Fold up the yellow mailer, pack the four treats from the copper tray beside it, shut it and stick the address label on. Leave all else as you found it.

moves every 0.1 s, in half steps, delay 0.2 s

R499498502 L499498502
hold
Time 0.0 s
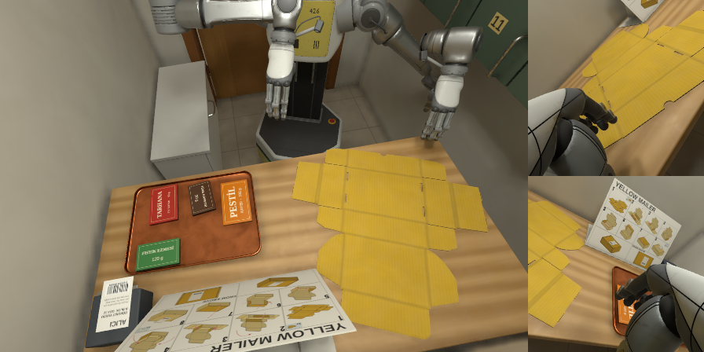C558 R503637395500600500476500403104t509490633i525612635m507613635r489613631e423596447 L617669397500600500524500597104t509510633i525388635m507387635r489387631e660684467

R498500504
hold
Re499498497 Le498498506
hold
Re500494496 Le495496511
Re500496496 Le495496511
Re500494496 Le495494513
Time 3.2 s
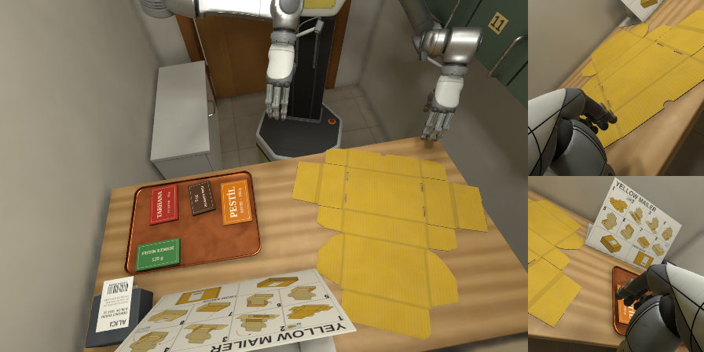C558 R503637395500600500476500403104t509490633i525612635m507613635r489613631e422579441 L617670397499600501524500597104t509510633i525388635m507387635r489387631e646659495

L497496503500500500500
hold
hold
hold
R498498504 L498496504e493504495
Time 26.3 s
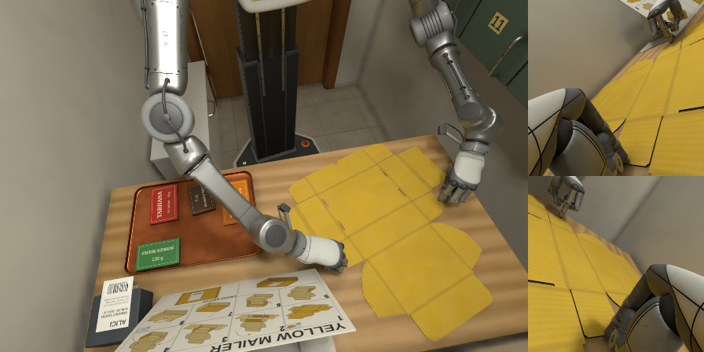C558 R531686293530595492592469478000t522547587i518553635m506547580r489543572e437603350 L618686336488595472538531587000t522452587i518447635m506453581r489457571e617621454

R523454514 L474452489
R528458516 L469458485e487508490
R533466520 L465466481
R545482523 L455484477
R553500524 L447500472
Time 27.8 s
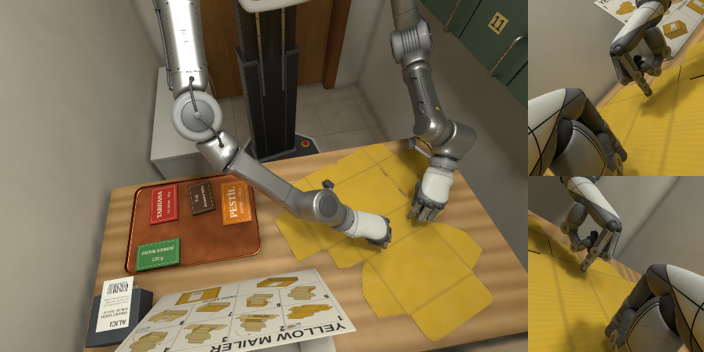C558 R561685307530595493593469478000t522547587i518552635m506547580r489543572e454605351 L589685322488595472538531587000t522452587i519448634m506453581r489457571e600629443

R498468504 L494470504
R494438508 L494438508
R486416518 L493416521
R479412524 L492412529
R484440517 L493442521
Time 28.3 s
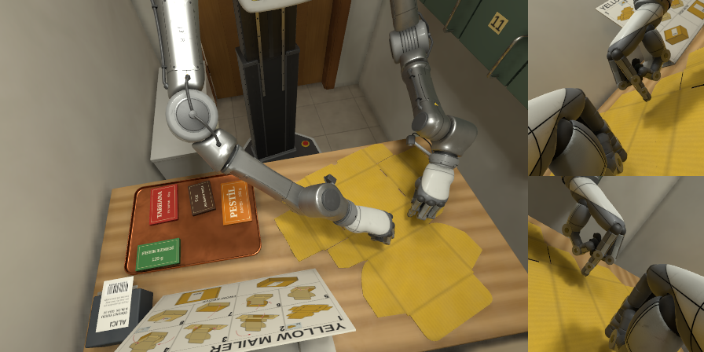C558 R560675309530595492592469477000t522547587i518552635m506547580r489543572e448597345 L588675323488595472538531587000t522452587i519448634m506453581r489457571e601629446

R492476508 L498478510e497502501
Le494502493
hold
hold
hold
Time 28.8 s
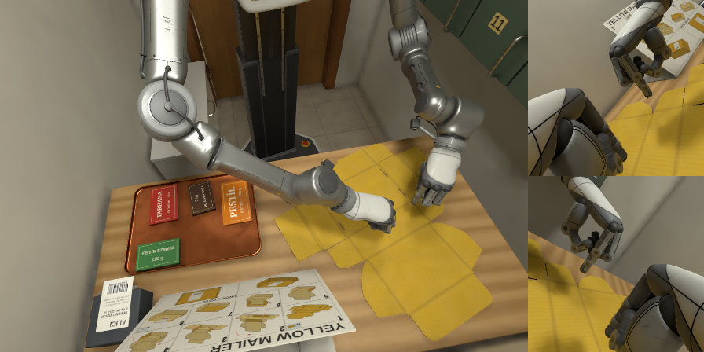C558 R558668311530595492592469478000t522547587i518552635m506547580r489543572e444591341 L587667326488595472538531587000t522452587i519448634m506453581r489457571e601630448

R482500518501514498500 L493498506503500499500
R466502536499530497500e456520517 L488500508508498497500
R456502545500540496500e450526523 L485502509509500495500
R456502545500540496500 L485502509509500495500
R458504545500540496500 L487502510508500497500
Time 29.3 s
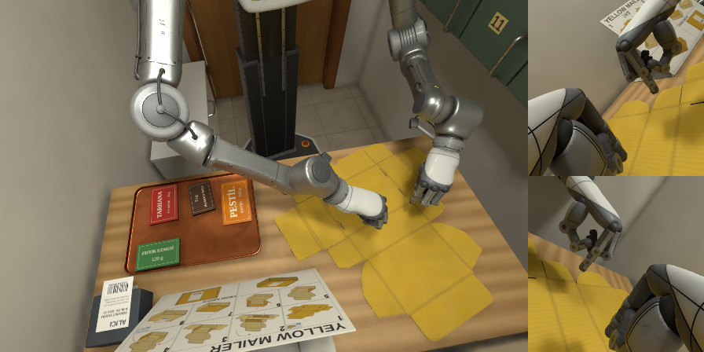C558 R553668316530595487586468462000t522547587i518552635m506547580r489543572e436594343 L586668327490596476538527589000t522452587i519448634m506453581r489457571e600630448

R460506544499540497500 L485502509510500497500
R460506544499540497500 L485502511510500496500
R460504544499538497500e481544542 L485502509509500495500
R459504546499538497500e484544543 L482504508508500497500
R460504544499540497500e490548550 L478506506508500497500
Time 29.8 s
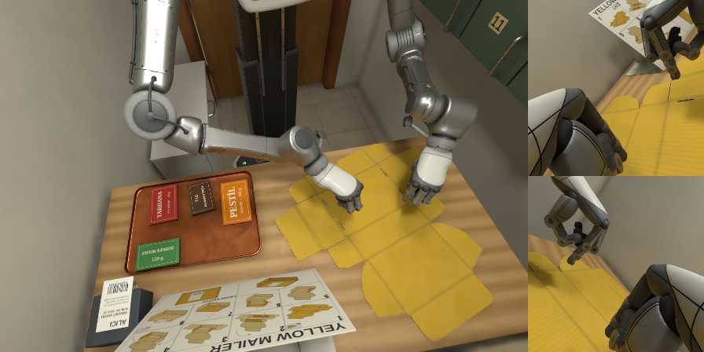C558 R542669327527594477567465434000t522547587i518552635m506547580r489543572e427605354 L582669330493598483539518590000t522452587i519448634m506453581r489457571e598631447

R463506543499540497500e497552555 L476508505508498497500
R467508545499540497500e505552556 L475508503508500497500
R471508544497540497500e511552558 L474510500505500498500
R472508542497540497500e516550561 L473510498503500497500
R475510544500540496500e522548561 L473510498503500499500
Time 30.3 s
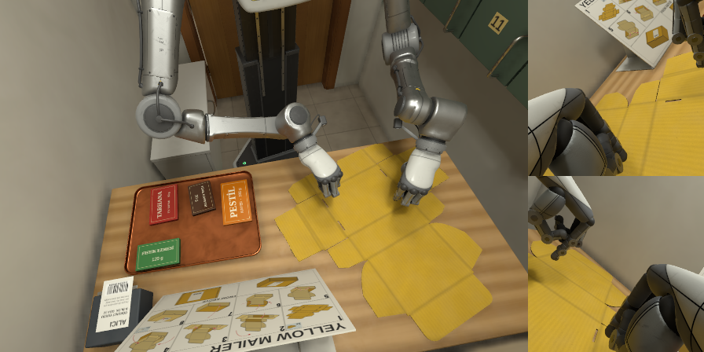C558 R532671338520593468538463415000t522547587i518552635m506547580r489543572e426617368 L576672330496599490539511591000t522452587i519448634m506453581r489457571e594632444

R479510545500540496500e528546563 L473508498503500499500
R483510543500540496500e532544563 L476510496
R484512543500540496500e536542565 L474510494
R487514542500540496500e541540564 L474510494
R489512543500540496500e544534566 L474510494
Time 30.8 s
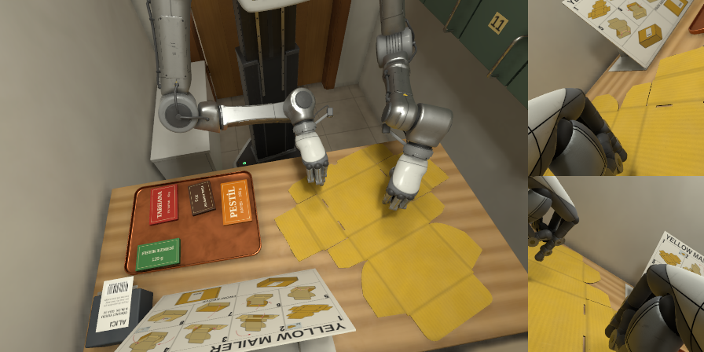C558 R526673348513592463504462408000t522547587i518552635m506547580r489543572e431629384 L570675329496600492539509592000t522452587i519448634m506453581r489457571e590633442

R491512542500540496500e547530565 L474510494
R493512543498540495500e548530578 L474508494
R495514543498540495500e549530591 L476510495e492500488
R495514543500540496500 L474510494e499498487
R493514543500540496500 L476510495e502496486
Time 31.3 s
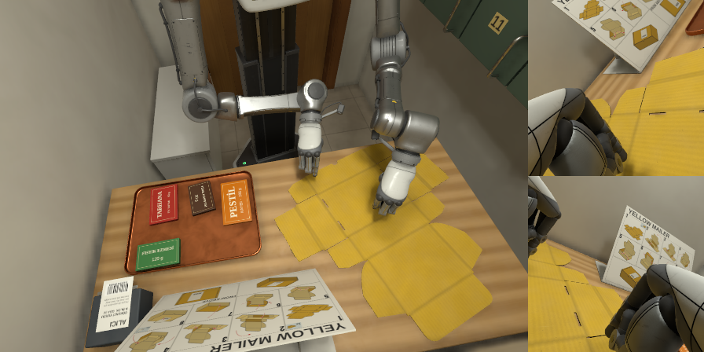C558 R523676359504591459470462413000t522547587i519552635m506547580r489543572e442637403 L563678327496600492539509592000t522452587i519448634m506453581r489457571e585633440

R494514541499538493500e550512573 L477510493e501496487
R496514542499538493500e553508591 L475510492e502496486
R495516539500536496500e554504594 L474512494e503496486
R497532523499524497500e541498558 L484530498e508494490
R500548504 L495548502
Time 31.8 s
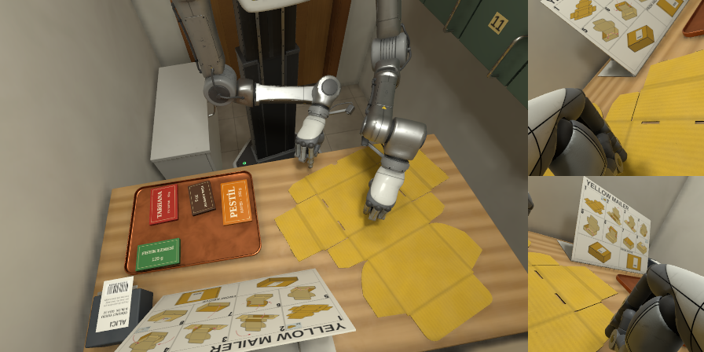C558 R522680369494591460440465429000t522547587i519552635m506547580r489543572e455640425 L557681325497600492539509592000t522452587i519448634m506453581r489457571e586633437

R500546496 L500548500
R499532497e503500486 L497536501
R497516501e500500485 L498522504
Li499496502
Li499495502
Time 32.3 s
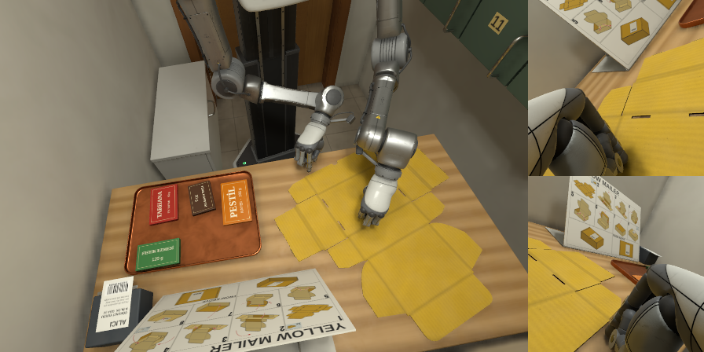C558 R522690369493591459437464432000t522547587i518552635m506547580r489543572e458639426 L557688324496599491539510592000t522452587i519452633m506453581r489457571e586632436

hold
R499502497
R503500493i500499500 Li499494502
R506498485i500499500 Li499493502
R508498482i500499500 Li499492503
R507498483i500499500e505500476 Li499493502
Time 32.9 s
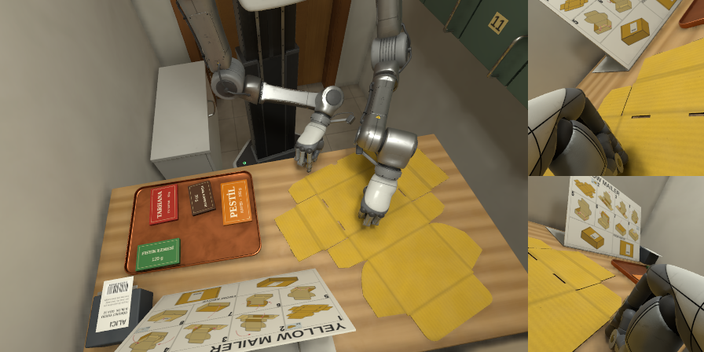C558 R522690369493591459437464431000t522547587i519552635m506547580r489543572e459639425 L557688324496599490539510592000t522453587i519452633m506453581r489457571e586632436

R507496488
R507494488i500501500 Li499492502
R506486490 Li499493502
R506478492500498500500i500501500
R506472492499490502500
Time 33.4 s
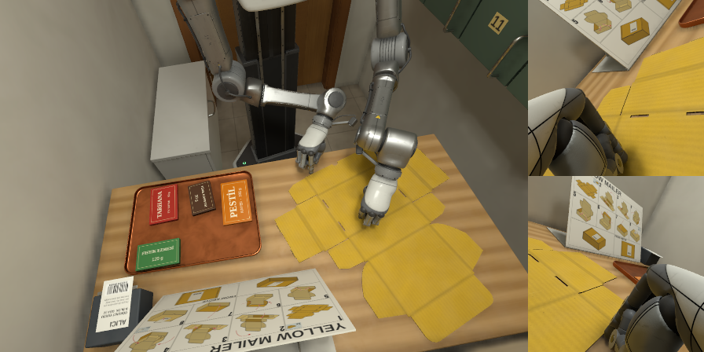C558 R523689366492591460437464431000t522547587i519549633m506547580r489543572e460639422 L557688324496599490539510592000t522453587i519451634m506453581r489457571e586632436

R506468490498480504500i500501501 Li499493502
R506466485497474507500i500502501
R504470484495474511500i500500501
R506472485494472515500i500501500
R507472483493470517500
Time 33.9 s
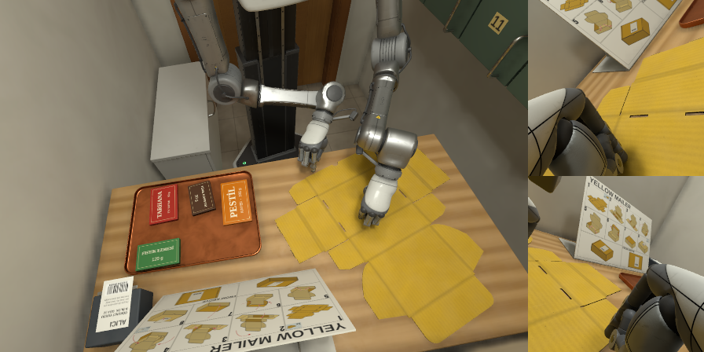C558 R524682364494591458448461424000t522547587i519551634m506547580r489543572e455639417 L557688324496599490539510592000t522453587i519451634m506453581r489457571e586632436

R508472480491468516500e473494450
R511476472490468513500i499502501e473490444 Li499492503
R521488459491466511500i499502501
R528500447491466511500 Li498490503
R531504446494466510500i500501500
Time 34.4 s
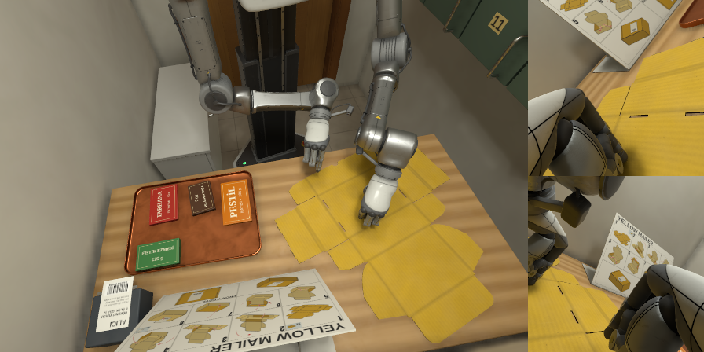C558 R527675358495586450477450416000t522547587i519550634m506547580r489543572e449637404 L557688324496599490539511592000t522453587i519450634m506453581r489457571e586632436

R532504455494466508500 Li499492502
R529506460498466504500 Li499491503
R526512463500466500500i500502501e478480443 Li498490503
R521516470503466499500e475478444
R517516475504466500500 Li498489503
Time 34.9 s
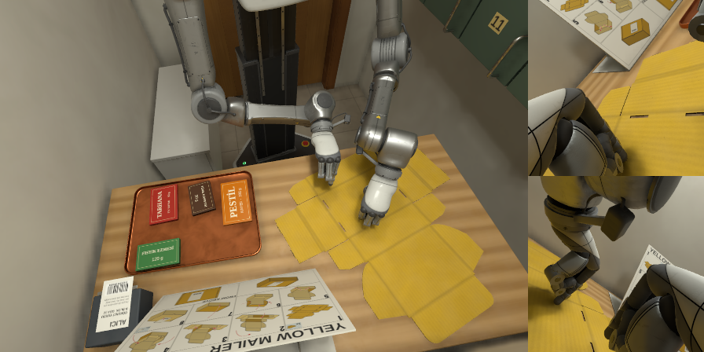C558 R536676345504584445507445417000t522547587i519549634m506547580r489543572e445633390 L557688324496599490539511592000t522452587i519449634m506453581r489457571e586632436

R513514484506466500500 Li498490503
R509510489507466499500
R505506493507470499500
R500504494504474500500 Li498489503
hold
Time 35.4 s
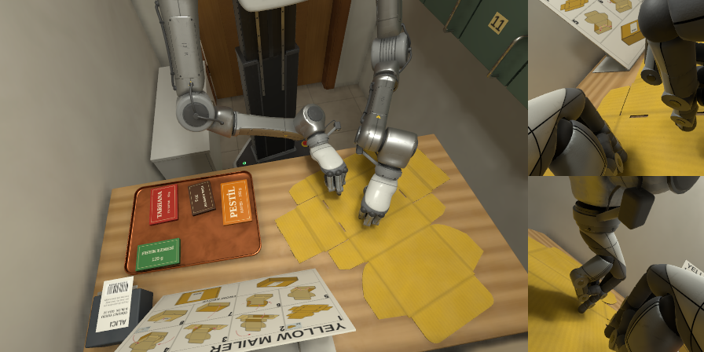C558 R540680340519586452532448421000t522547587i519551634m506547580r489543572e438627379 L557688324496599490539510592000t522452587i519449634m506453581r489457571e586632436

R499500497503494499500
hold
hold
R500500500
hold
